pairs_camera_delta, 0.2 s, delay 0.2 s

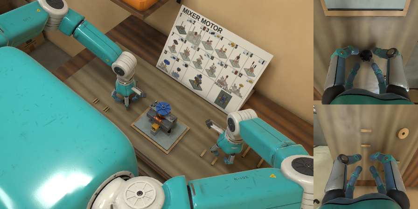R 232 167 998, -5 54 84, 99 -8 11, 31, tips 0 -22 123, 22 0 123, 0 22 123, -22 0 123. L -123 -23 1186, -5 54 84, 10 84 -54, 46, tips 0 30 123, 29 0 123, 0 -30 123, -29 0 123. Base. Camera 1034, 6 -54 -84

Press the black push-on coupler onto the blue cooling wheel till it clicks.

R: position x=+0 y=+0 z=+0 grip=+1 thumb thumb_x=+0 thumb_y=+0 thumb_z=+0 index index_x=+0 index_y=+0 index_z=+0 middle middle_x=+0 middle_y=+0 middle_z=+0 ring ring_x=+0 ring_y=+0 ring_z=+1 | L: position x=-2 y=+8 z=+12 rotation rx=+0.1 ry=+0.0 rz=+0.0 grip=-1 thumb thumb_x=+0 thumb_y=-2 thumb_z=+0 index index_x=-2 index_y=+0 index_z=+0 middle middle_x=+0 middle_y=+1 middle_z=+0 ring ring_x=+1 ring_y=+0 ring_z=+0
